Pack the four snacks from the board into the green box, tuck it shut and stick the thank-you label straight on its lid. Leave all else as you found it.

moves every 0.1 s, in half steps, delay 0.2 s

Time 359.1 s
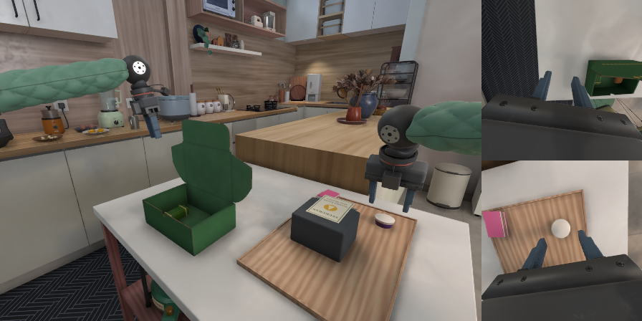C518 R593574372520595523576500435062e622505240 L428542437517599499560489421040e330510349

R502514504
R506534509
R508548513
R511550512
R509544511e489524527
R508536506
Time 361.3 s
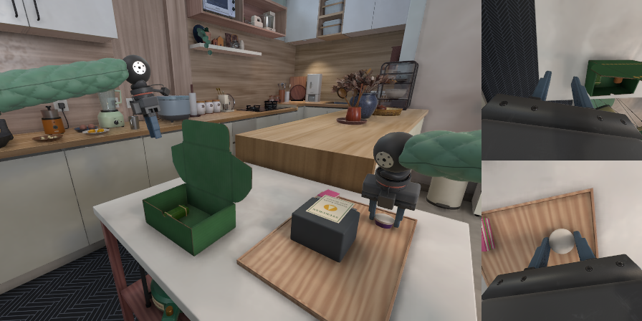C518 R595588376520595524576500435046e621511244 L428542437517599499560489421040e329510349

hold
R499498497
R499498497500500500497
R499498497500500500496
hold
hold
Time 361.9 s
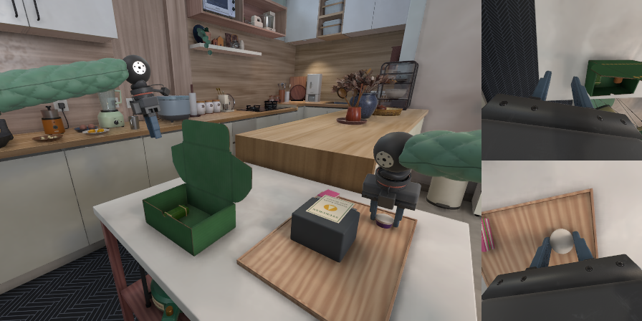C518 R595588376520595524576500435041e621511244 L428542437517599499560489421040e330510349

R496480495
R491460489
R476430482e497476501
R460414477500500500497e496464499
R435408475500500500496e489464512
R413416475500500500509e486466517
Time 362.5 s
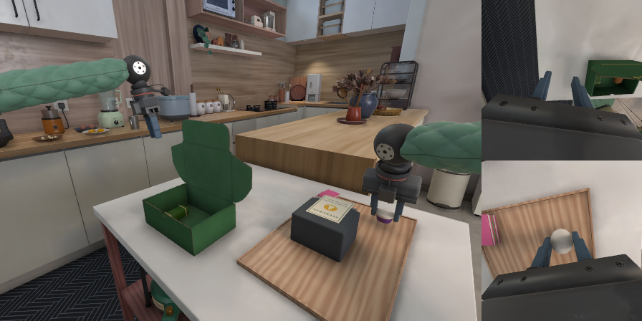C518 R593582374520595524576500435040e622508242 L428542437517599499560489421040e329510349

R395432473500500500497e482472526
R389450468e480474530
R382464464e478482536
R380472462e476484539
R380478460e474486542
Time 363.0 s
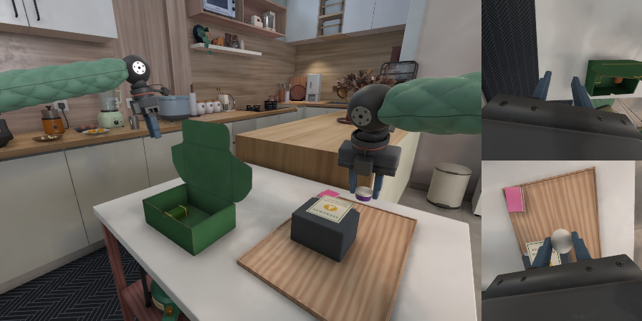C518 R571563368521595524576500435038e620498243 L427542437517599499560489421040e330510349

R380482460e467484548
R379486461e464488553
R377490467e458490561
R376492479e449490572
R373494488e441492581
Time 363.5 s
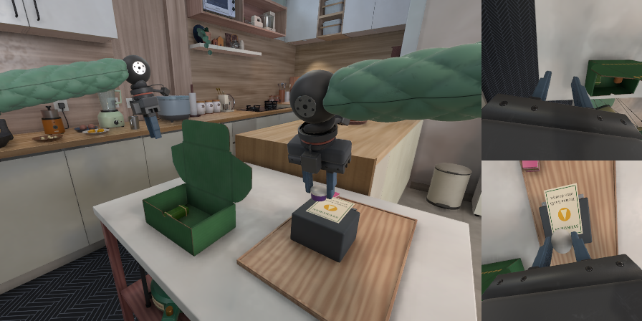C518 R540558358521595524576500435037e613492252 L427542437517599499560489421040e330510349

R372498503e430496588
R375502517e420500593
R383506534e415506593
R384510547e406514596
R389512557e401516592
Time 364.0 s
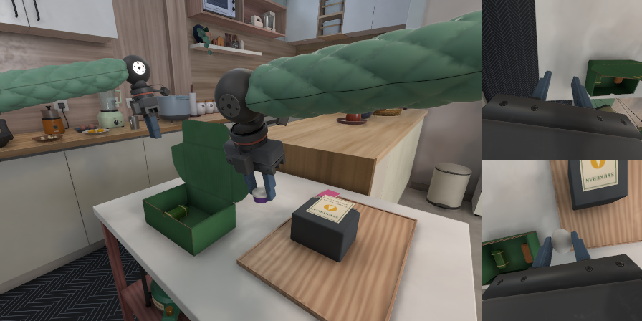C518 R508558357521595524576500435037e598488271 L427542437517599499560489421040e330510349

R394514563e401520585
R404514563e402520576
R414512560e409524566
R429510548e422526554
R444506539e435524543
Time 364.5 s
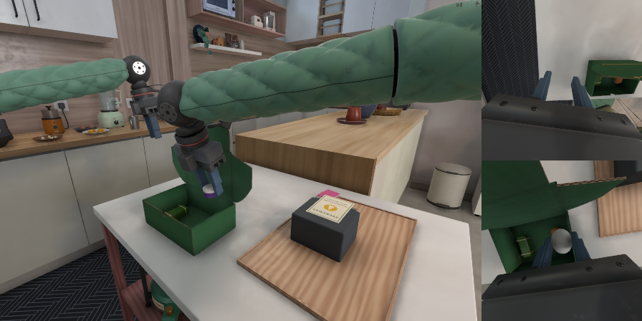C518 R479562372521595523576499435037e574490292 L427542437517599499560489421040e330510349

R459504528e450518531
R472500520e463516523
R487500508e478514514
R496496502
hold
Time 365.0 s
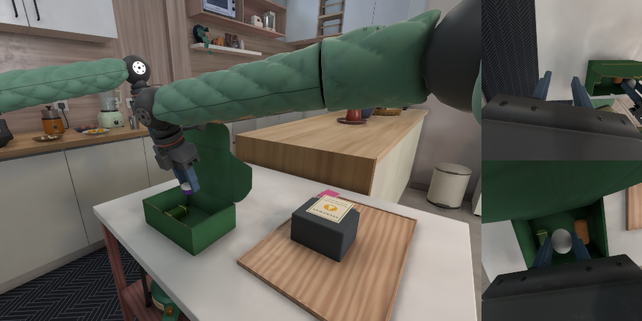C518 R466564382520595523576499435037e560493301 L428542437517599499560489421040e330510349

hold
hold
hold
R503510499
R505528503
R512552508
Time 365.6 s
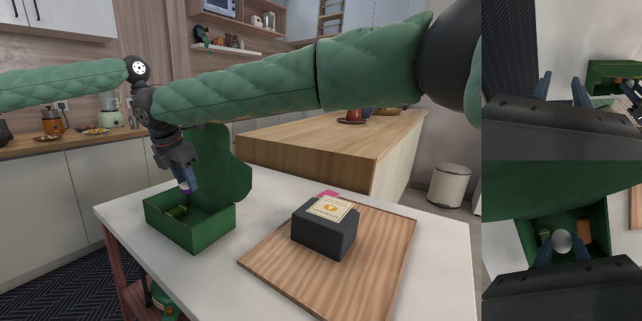C518 R465564383520595524576500435037e559492301 L427542437517599499560489421040e330510349

R514570512e493552514
R515578513e494552513
R514574512e491552513
R512554508e493542510
R507538504
